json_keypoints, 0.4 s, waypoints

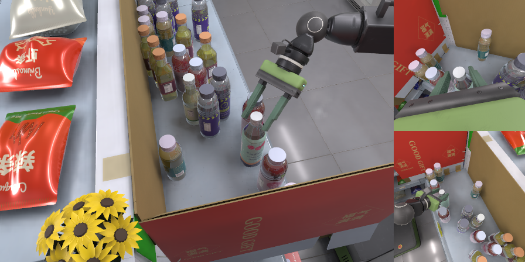R 167 724 209, -45 62 -64, 81 58 0, 53. Camera -248 910 809, 57 -4 -82, -19 -98 -9
{"arm": {"points": [221.0, 649.5, 286.3, 137.8, 703.0, 209.2, 197.1, 745.5, 209.2]}}

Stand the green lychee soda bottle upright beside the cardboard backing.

{"arm": {"points": [219.7, 655.9, 286.0, 136.4, 709.6, 209.1, 195.7, 752.1, 209.1]}}
